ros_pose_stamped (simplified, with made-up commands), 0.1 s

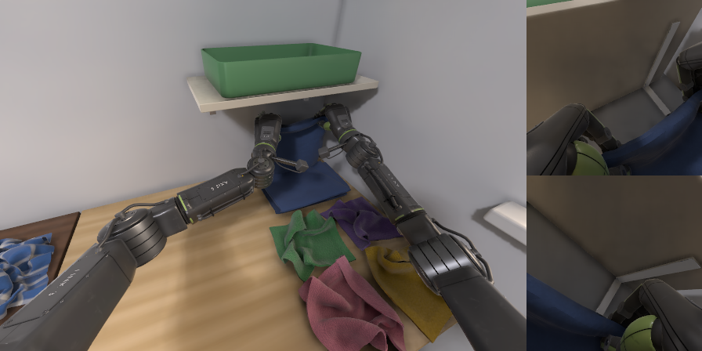R 794 -195 1012, 89 26 -38, 36 11 93, 4, tips 15 34 125, 21 53 126, 1 52 127, -13 48 122, -27 49 109. L 731 -43 1005, 91 -14 -39, -38 6 -92, 4, tips 17 -28 124, 21 -48 125, 7 -48 126, -12 -45 121, -28 -88 110. Base. Head 0 38. Camera 111 -1 1292, 79 0 -62, 0 -100 0
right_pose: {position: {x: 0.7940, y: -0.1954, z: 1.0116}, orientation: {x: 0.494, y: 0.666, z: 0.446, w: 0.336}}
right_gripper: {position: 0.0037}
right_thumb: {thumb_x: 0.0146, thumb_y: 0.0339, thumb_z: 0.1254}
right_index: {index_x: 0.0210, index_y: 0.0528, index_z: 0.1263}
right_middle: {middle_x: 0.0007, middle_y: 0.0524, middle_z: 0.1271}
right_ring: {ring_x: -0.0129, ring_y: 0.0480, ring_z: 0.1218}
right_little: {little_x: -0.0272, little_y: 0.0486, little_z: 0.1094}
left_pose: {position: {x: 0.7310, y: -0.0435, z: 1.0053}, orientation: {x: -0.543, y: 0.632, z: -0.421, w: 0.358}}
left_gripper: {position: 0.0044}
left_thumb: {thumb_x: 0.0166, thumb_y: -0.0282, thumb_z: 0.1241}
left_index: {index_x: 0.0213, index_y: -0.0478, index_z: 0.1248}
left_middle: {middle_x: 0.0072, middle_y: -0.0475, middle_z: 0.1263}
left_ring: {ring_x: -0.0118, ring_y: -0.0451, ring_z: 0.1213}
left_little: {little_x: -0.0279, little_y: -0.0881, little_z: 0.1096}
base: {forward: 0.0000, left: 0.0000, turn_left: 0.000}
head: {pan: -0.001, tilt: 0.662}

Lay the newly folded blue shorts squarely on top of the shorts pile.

right_pose: {position: {x: 0.7832, y: -0.1996, z: 1.0044}, orientation: {x: 0.498, y: 0.674, z: 0.437, w: 0.327}}
right_gripper: {position: 0.0000}
right_thumb: {thumb_x: 0.0189, thumb_y: 0.0696, thumb_z: 0.1094}
right_index: {index_x: 0.0194, index_y: 0.0325, index_z: 0.1174}
right_middle: {middle_x: 0.0044, middle_y: 0.0392, middle_z: 0.1203}
right_ring: {ring_x: -0.0125, ring_y: 0.0479, ring_z: 0.1220}
right_little: {little_x: -0.0271, little_y: 0.0485, little_z: 0.1094}
left_pose: {position: {x: 0.7188, y: -0.0482, z: 0.9986}, orientation: {x: -0.546, y: 0.639, z: -0.411, w: 0.353}}
left_gripper: {position: 0.0000}
left_thumb: {thumb_x: 0.0186, thumb_y: -0.0581, thumb_z: 0.1129}
left_index: {index_x: 0.0188, index_y: -0.0314, index_z: 0.1172}
left_middle: {middle_x: 0.0052, middle_y: -0.0381, middle_z: 0.1209}
left_ring: {ring_x: -0.0114, ring_y: -0.0431, ring_z: 0.1202}
left_little: {little_x: -0.0278, little_y: -0.0891, little_z: 0.1096}
